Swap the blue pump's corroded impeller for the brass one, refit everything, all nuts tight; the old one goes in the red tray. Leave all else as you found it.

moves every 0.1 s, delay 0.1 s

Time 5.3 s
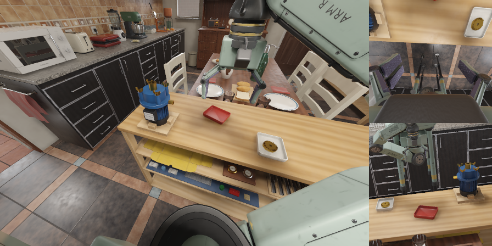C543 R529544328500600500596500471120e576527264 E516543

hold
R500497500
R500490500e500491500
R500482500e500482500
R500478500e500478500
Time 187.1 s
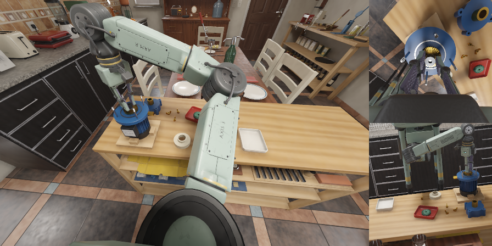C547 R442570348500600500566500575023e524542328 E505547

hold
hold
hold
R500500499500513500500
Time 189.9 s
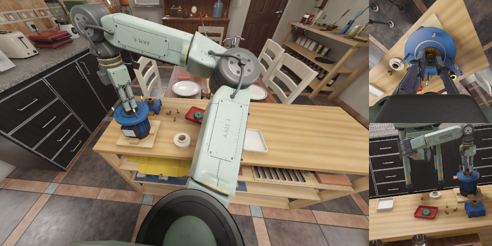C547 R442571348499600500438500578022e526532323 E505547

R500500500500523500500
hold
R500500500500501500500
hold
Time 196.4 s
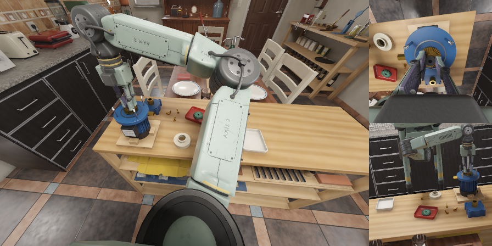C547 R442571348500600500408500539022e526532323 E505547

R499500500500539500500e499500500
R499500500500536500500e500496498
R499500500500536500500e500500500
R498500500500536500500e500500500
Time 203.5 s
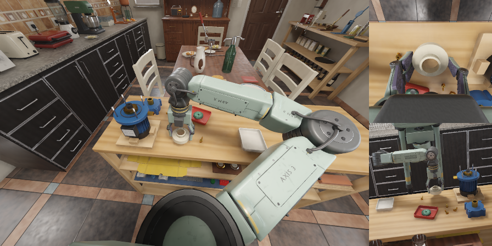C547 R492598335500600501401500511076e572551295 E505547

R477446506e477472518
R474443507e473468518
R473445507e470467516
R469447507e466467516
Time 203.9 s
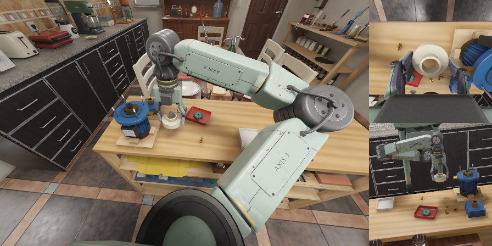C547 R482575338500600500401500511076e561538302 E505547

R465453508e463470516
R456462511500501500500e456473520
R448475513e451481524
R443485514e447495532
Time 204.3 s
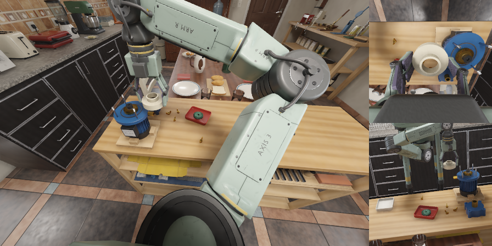C547 R464559343500600499401500512076e543527311 E505547

R442492514e447500530
R453506512e459502521
R466518508e474505514
R483523505
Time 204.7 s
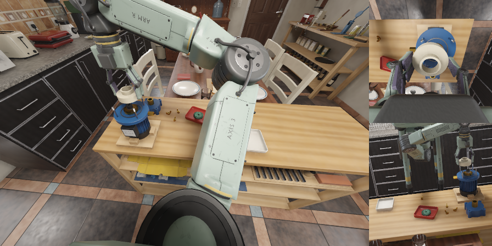C547 R445558347501600499401501512076e527527319 E505547

R494521502
R500513501
hold
hold
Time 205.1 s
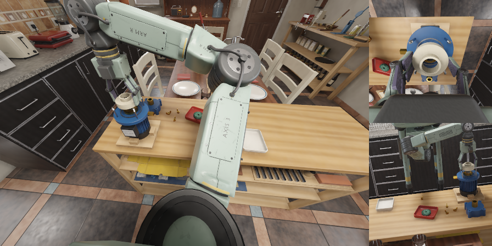C547 R442565348500600500401500512076e525530322 E505547

hold
R500509500
R500518499
R501522500
R501520500
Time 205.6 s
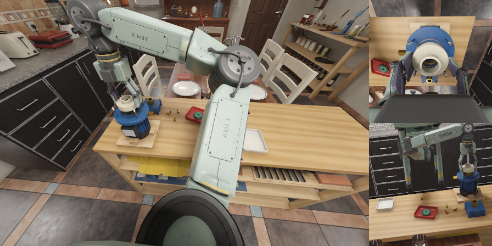C547 R442570348500600500401500512076e526532323 E505547

R500515500
R500509500
hold
R500501500
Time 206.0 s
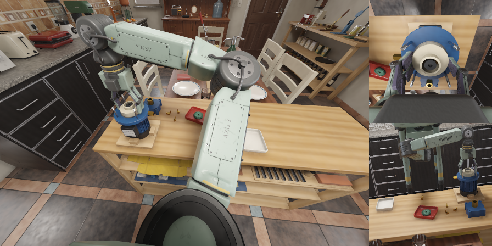C547 R443575348500600500401500512076e527534323 E505547

hold
hold
R500501500500500499516
hold
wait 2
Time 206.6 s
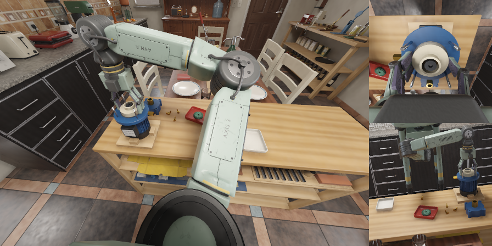C547 R443576348500600500401500512085e527534323 E505547

hold
hold
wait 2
R500487500
R500474500
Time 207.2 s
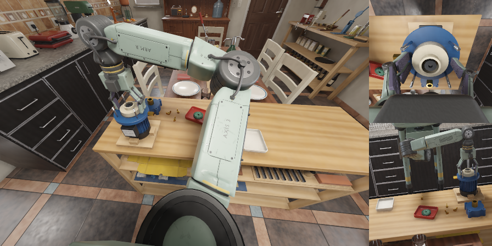C547 R443576348501600500401501512092e527533323 E505547

R500464500
R500462503500499501493
R502469520
R505481539500500500485
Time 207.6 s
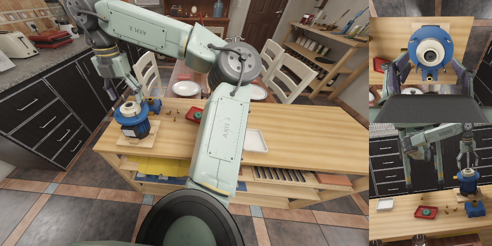C547 R443560349500600500401500511090e523527321 E505547

R507495554
R507506560501500500489
R508517560
R508527558501500500486
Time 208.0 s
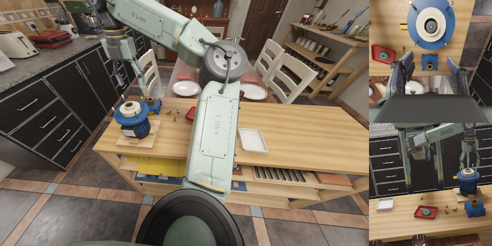C547 R446559371499600500401500511071e515531326 E505547

R506541547
R505552538501499499488
R504554528
R503550521501500500494
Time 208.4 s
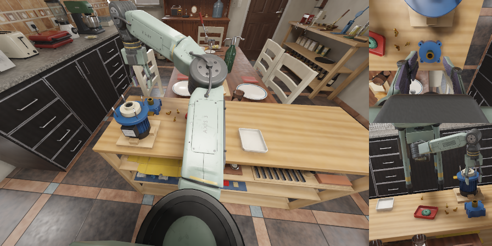C547 R448576390500600499401500510053e511541331 E505547

R501538513
R501525508
R500512504
R501505502501500500500
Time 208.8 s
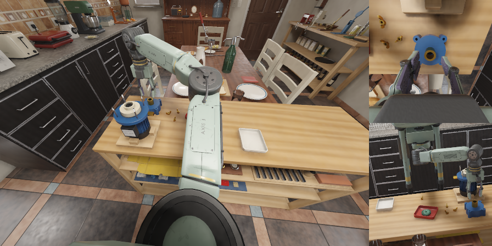C547 R449590395500600499401500511050e512547333 E505547

hold
R500500500
R499501500
R500510500
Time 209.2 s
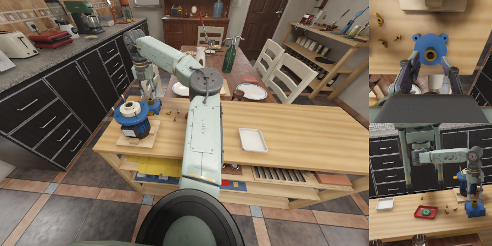C547 R449591395500600500401500511050e512547333 E505547

R500520500e505514503
R500525500e506515503
R500523500
R500515499
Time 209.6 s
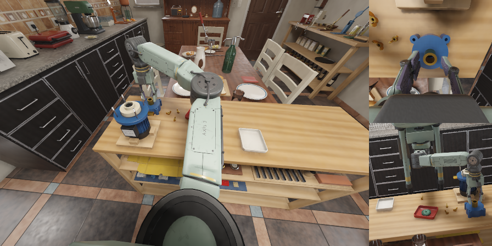C547 R449599395500600500401500511050e514552334 E505547

R500508500
R500504500
hold
hold
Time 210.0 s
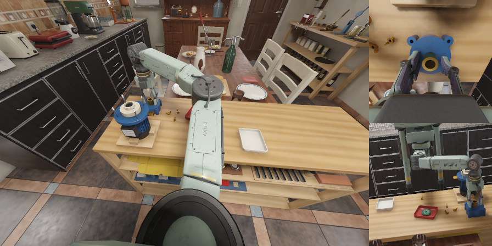C547 R449602395500600500401500511050e515553334 E505547

R500499500500500500460
R500500500500500500460
R500500500500500500460
R500500500500500500460
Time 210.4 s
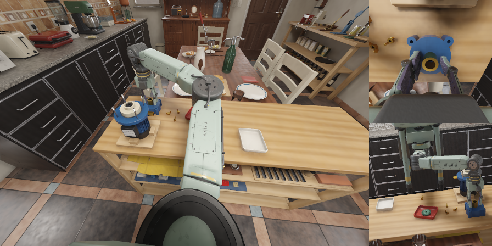C547 R449602395500600500401500511039e515553334 E505547

R500500500500500500465
hold
hold
hold
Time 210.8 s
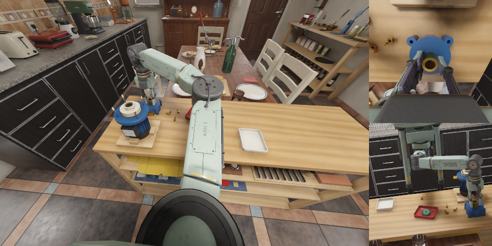C547 R449602395500600500401500511032e515553334 E505547

hold
hold
R500489500
R500477500
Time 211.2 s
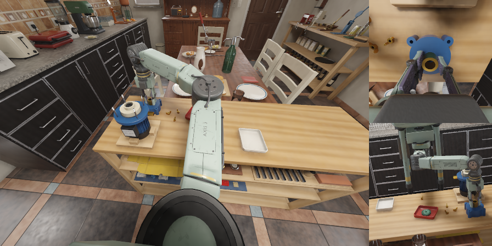C547 R449602395500600500401500511032e515553334 E505547

R499464500
R499458499
R500453496
R500448492
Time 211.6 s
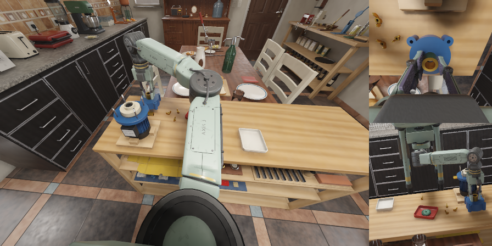C547 R449588395500600500401500510032e511545332 E505547

R498443488
R497442485
R497443481
R497447475500501500500
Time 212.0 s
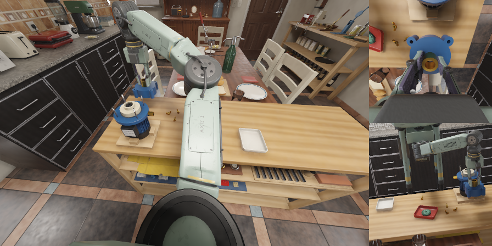C547 R448565390500600500401500511032e507534328 E505547

R496457465
R494469455
R493482447
R493492443
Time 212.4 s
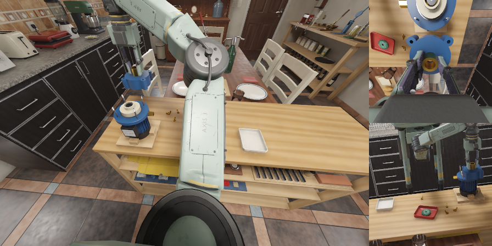C547 R446550377500600501401500511032e510527324 E505547

R494499447
R494502453e516497494
R495503463499501500500
R496503474
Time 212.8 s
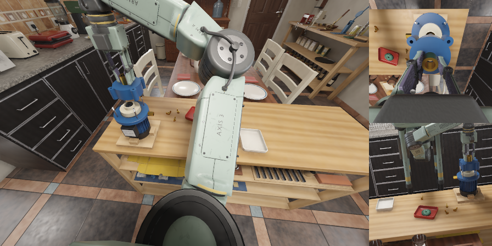C547 R443549352500600501401500511032e520523319 E505547

R499501487
hold
R500499500
hold
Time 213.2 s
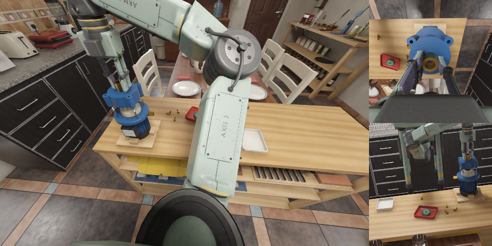C547 R442550348500600500401500512032e521523319 E505547

hold
R500502500
R500505500
R500506500
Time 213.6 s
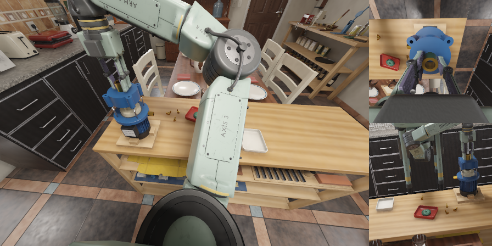C547 R442550348500600500401500512032e521523319 E505547

R500504500
hold
hold
hold
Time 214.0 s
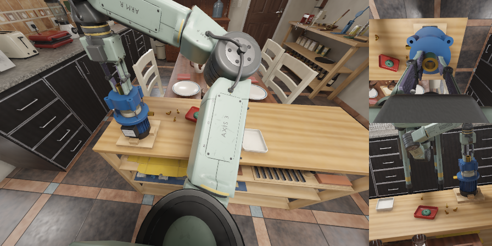C547 R442553348500600500401500512032e522524319 E505547

R500510499
R500522499
R501526500
R501522500
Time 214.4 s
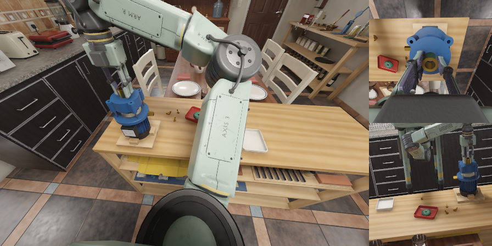C547 R442559348500600501401500512032e524527321 E505547

R500514500
R500506500
R500501500
hold
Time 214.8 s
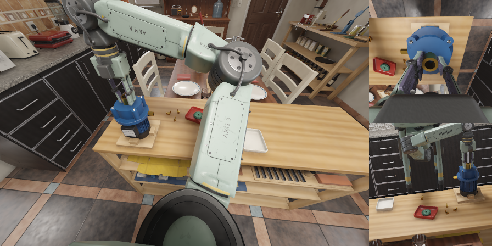C547 R442564348500600500401500512032e525529321 E505547

hold
R500502500500500500518
hold
hold
R500500500
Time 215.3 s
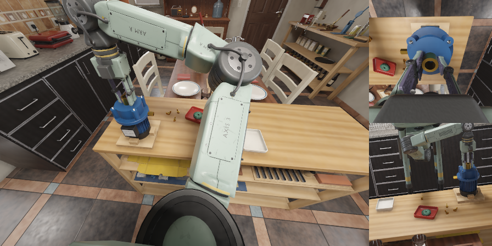C547 R442565348500600500401500512040e525529321 E505547

hold
hold
hold
hold
R500488500
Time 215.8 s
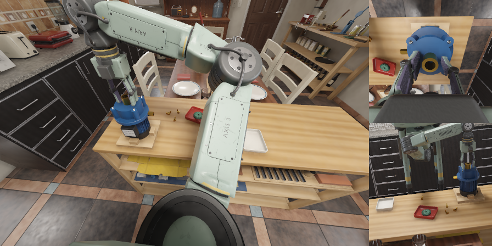C547 R442565348500600500401500512050e525529321 E505547

R501477500
R505469502
R512469507500500500495
R528484516499501500500
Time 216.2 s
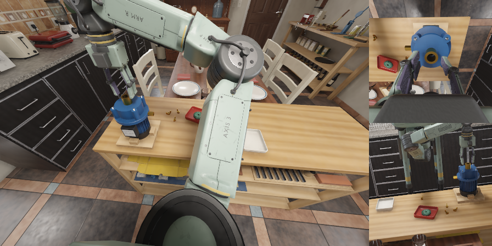C547 R445554349500600500401500512050e524524319 E505547

R542503524499501500490e526512497
R549518528500502500500e533519498
R548526527500502499496
R541535523500502499500
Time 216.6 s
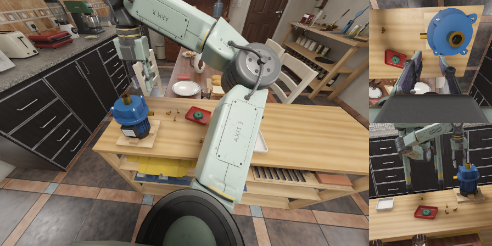C547 R464559359500600500401500515037e536531317 E505547

R534542519500502500494
R530549517
R527551515500502500494
R524552513
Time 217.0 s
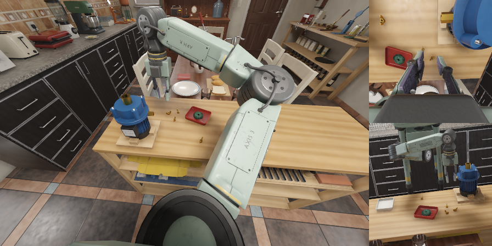C547 R477578367499600499401500517027e547542316 E505547

R523553512501502499500
R516549509
R508543504e509523501
R503532501500500500500e506518501
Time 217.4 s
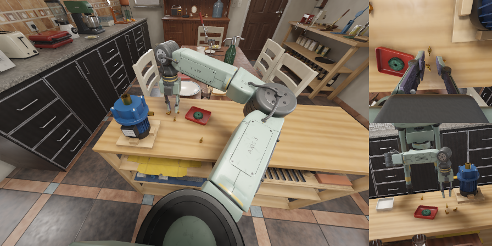C547 R484599370500600500402500519026e554552316 E505547

R501521501e504511500
R500511500e501506501
hold
hold
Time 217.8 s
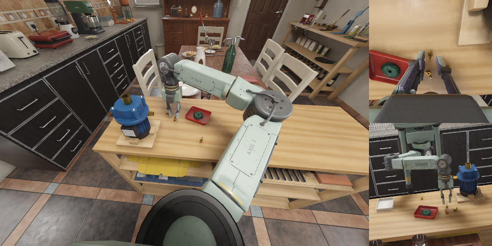C547 R484605370500600500402500519026e555555316 E505547

hold
R500507500
R500514500
R500518500
R500516500
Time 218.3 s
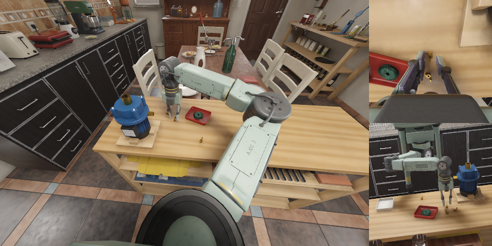C547 R484609370500600500402500519026e555557316 E505547

R500512500
R500507500
R500503500
hold
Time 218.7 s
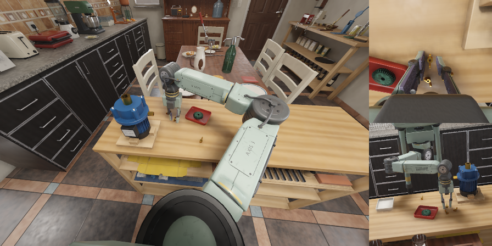C547 R484613370500600500402500519026e556559316 E505547

hold
R500500500500500500474
hold
hold
hold
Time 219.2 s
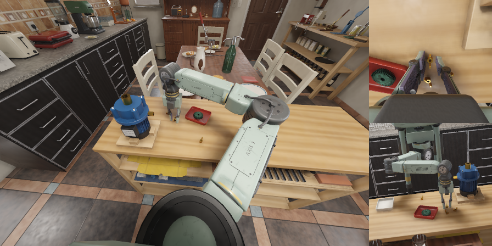C547 R484613370500600500402500519018e556559316 E505547

hold
hold
hold
hold
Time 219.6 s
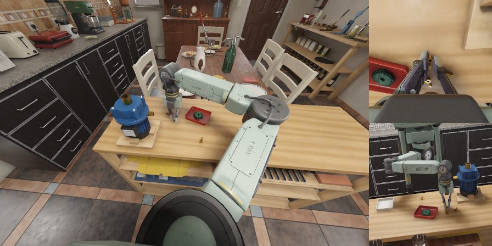C547 R484613370500600500402500519012e556559316 E505547

hold
hold
R500488500
R500475500
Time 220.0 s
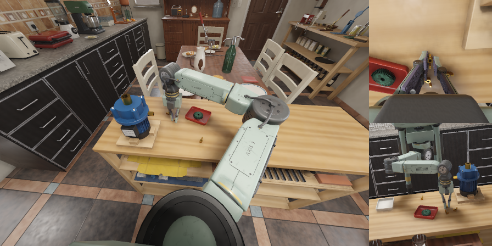C547 R484613370500600500402500519011e556558316 E505547

R500465500
R499462499500498500500
R495459498500485500500
R491459496500471500500
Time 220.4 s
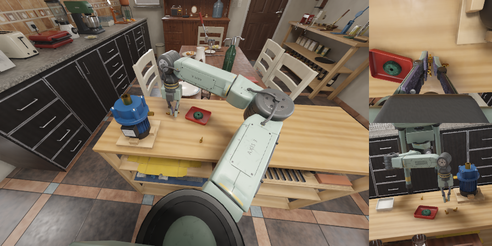C547 R484598370500600500401500515011e553551316 E505547

R487465494500458500500e488483503
R485471493500449500500e488484503
R483473492500444500500
R483473492500443500500
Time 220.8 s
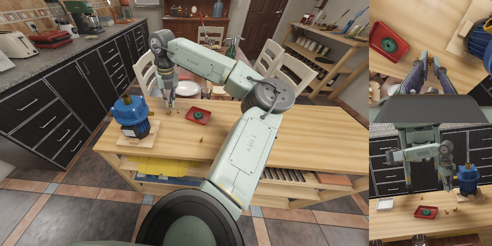C547 R478584368500600501412500453011e549545317 E505547

R483474492499444500500e485486504
R483473492499445500500e485485503
R483472492500444500500
R483474493500444500500e484490504
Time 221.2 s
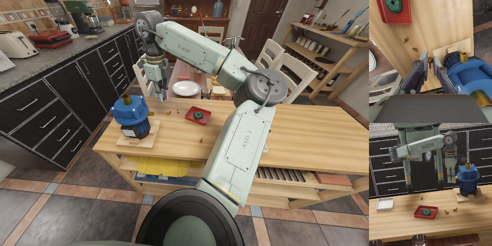C547 R471572364500600500474500403011e542541320 E505547

R483476493500443500500e483488504
R482476491500444500500e483491505
R479482490500444500500e483490504
R477490489500446500500e482495506
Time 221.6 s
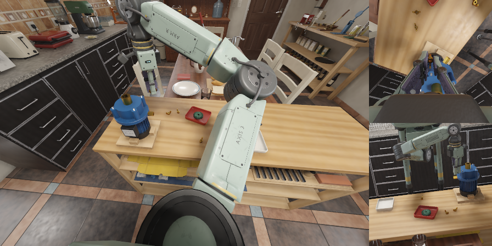C547 R463562361500600500554500416011e535536322 E505547

R476497489500450500500e483503509
R480502491499459500500e488498504
R489503495499477500500e494493499
R496501498500492501500
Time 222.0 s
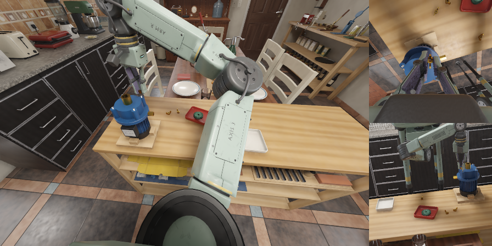C547 R454561357501600500594499466011e529535323 E505547

hold
hold
hold
R500503500
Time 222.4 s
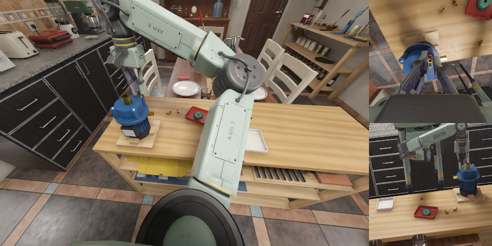C547 R454561357500600500595500469011e530535323 E505547

R501506500
R501509500
R500508500
R499505500
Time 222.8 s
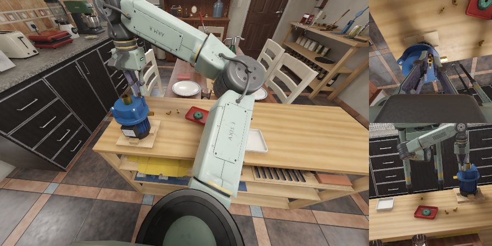C547 R454563357500600500595500469011e531537324 E505547

hold
hold
R500501500500519499500
R500501500500539499500
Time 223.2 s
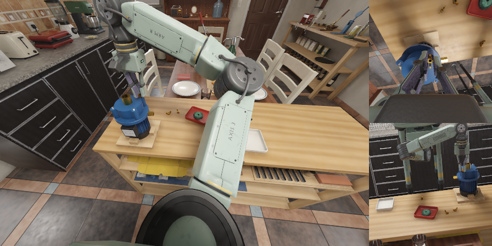C547 R454564357500600500592500460011e531536323 E505547

R500501500500549500500
R500501500500549500500
R500501500500549499500e501489493
R500501500500549499500e500495497
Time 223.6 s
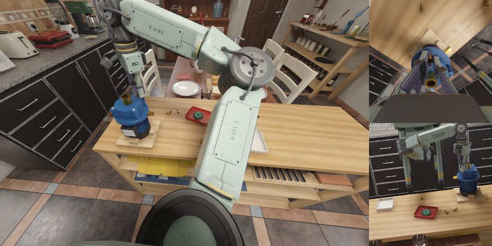C547 R454564357500600500543500410011e531530320 E505547

R500501500500549500500e500500500
R500501500500549500500e500500500
R500501500500549499500e500501501
R500501500500548499500e500500500
